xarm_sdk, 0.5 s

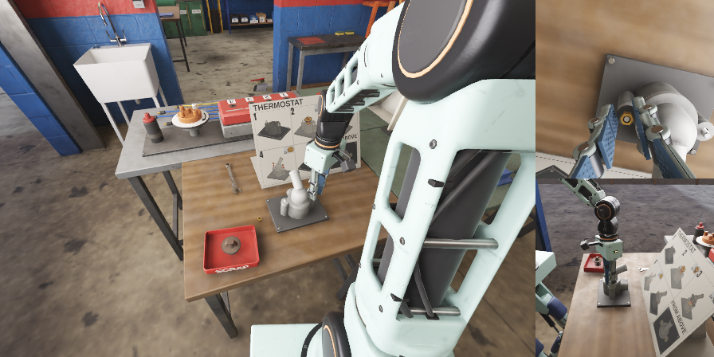R 444 -24 959, 0 -1 -100, -68 73 -1, 21. Base. Camera 1 134 1459, 71 -1 -71, -2 -100 0
arm.set_servo_cartesian([443.7, -24.4, 958.5, -179.6, -0.3, -136.9])
arm.set_gripper_position(132)
base.move(0.0, 0.0, 0.0)

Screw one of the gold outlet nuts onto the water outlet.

arm.set_servo_cartesian([449.3, -26.1, 958.8, -180.0, 0.0, -86.5])
base.move(0.0, 0.1, 0.0)
